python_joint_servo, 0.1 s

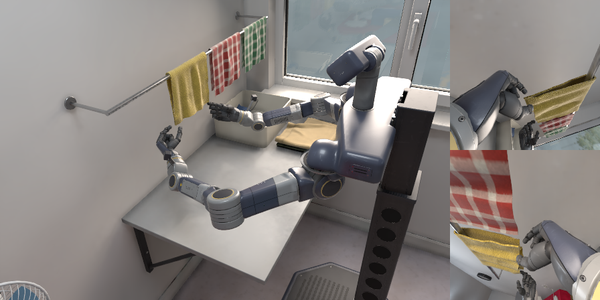R joints 45 70 -97 70 59 40 134, 662 -131 1102, 15 78 61, 99 -12 -8, 18, tips 15 23 124, 15 70 125, 6 43 74, -10 40 66, -22 39 59. L joints 47 88 -108 70 61 39 139, 669 142 1127, 13 -92 37, -99 -12 5, 16, tips 15 -25 125, 15 -69 126, 6 -44 74, -10 -40 66, -21 -39 59. Torso joints 518. Base. Camera -117 1044 1808, 44 -70 -56, -87 -49 -7
right.servo_j([0.785, 1.221, -1.692, 1.215, 1.034, 0.700, 2.335])
right.gripper.move(0.018)
right.move_thumb(0.015, 0.023, 0.124)
right.move_index(0.015, 0.070, 0.125)
right.move_middle(0.006, 0.043, 0.074)
right.move_ring(-0.010, 0.040, 0.066)
right.move_little(-0.022, 0.039, 0.059)
left.servo_j([0.819, 1.544, -1.886, 1.223, 1.072, 0.680, 2.421])
left.gripper.move(0.016)
left.move_thumb(0.015, -0.025, 0.125)
left.move_index(0.015, -0.069, 0.126)
left.move_middle(0.006, -0.044, 0.074)
left.move_ring(-0.010, -0.040, 0.066)
left.move_little(-0.021, -0.039, 0.059)
torso.move(0.518)
base.move(0.000, 0.000, 0.000)

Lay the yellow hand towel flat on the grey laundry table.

right.servo_j([0.785, 1.221, -1.689, 1.218, 1.035, 0.697, 2.332])
right.gripper.move(0.019)
right.move_index(0.015, 0.071, 0.125)
right.move_little(-0.021, 0.039, 0.059)
left.servo_j([0.820, 1.544, -1.884, 1.227, 1.074, 0.676, 2.419])
left.gripper.move(0.017)
left.move_index(0.014, -0.069, 0.126)
left.move_middle(0.006, -0.043, 0.074)
